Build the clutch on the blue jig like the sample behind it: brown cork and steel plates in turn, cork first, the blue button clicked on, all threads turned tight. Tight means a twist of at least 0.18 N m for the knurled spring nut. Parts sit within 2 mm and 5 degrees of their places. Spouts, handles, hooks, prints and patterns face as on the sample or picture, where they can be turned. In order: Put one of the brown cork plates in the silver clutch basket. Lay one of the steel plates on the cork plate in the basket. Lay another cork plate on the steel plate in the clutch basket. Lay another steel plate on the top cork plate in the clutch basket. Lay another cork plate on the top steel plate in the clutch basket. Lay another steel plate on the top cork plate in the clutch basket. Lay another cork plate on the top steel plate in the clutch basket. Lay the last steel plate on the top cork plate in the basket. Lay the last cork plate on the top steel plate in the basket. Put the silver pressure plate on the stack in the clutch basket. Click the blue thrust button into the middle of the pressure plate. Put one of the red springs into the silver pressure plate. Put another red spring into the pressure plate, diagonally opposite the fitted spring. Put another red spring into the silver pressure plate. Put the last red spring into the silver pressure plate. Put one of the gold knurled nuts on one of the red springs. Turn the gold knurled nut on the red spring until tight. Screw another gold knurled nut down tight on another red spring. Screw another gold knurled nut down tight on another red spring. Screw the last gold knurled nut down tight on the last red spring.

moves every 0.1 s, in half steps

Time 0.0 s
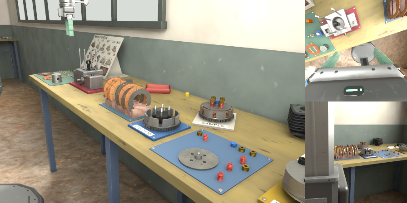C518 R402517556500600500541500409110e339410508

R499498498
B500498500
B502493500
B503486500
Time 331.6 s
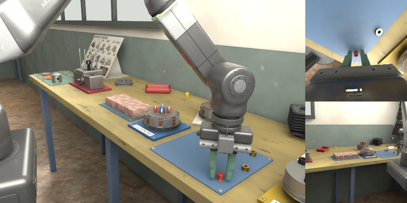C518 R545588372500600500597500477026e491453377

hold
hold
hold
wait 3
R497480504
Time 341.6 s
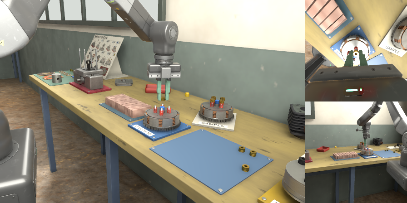C518 R513567458500600500599500514016e458445417

hold
hold
hold
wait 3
R498504496
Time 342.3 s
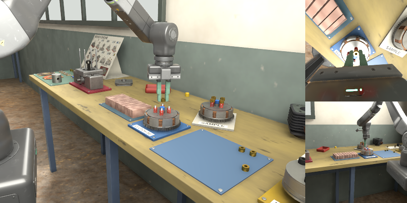C518 R513567458500600500599500514016e459445417

R498510496
R498512496
R499510498500506500500
R499506498500538500500
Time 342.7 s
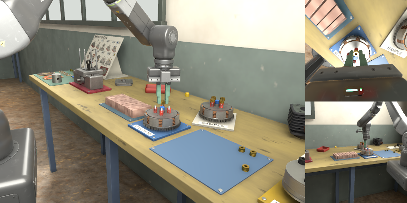C518 R513570457500600500599500513016e460446418

R499502498500572500500
R499500498502590499500
R499500498502594499500
R499500498500594500500
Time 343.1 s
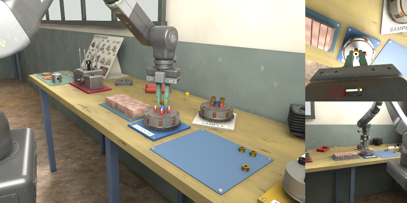C518 R513570457500600500589500454016e460447418

R499500498500586500510
R499500498500554500504
R499500498500520500500
hold
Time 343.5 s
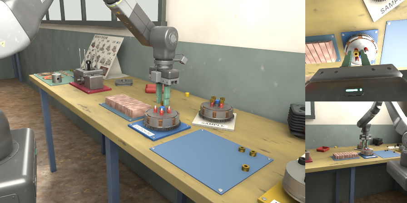C518 R513571457500600500562500422026e460447419

hold
hold
hold
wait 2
R504496494
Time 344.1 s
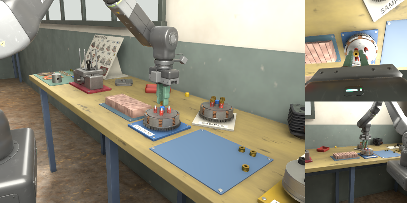C518 R513571457500600500562500422020e460447419

R507496492
R516496501
R523496511
R514496515
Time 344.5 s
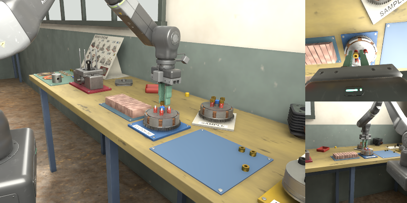C518 R516570459499600500562500422021e461448419

R495498512
R467498492
R454498472
R468498467
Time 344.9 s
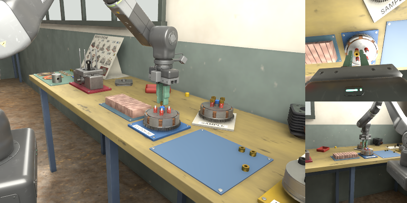C518 R512570457500600500562500422021e459446418

R495498478
R529500503
R543500528
R531498529
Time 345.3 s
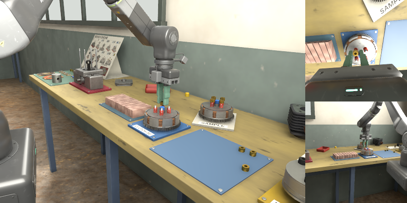C518 R515570458500600500563500422021e461448419

R500498518
R469498491
R455498469
R465496466
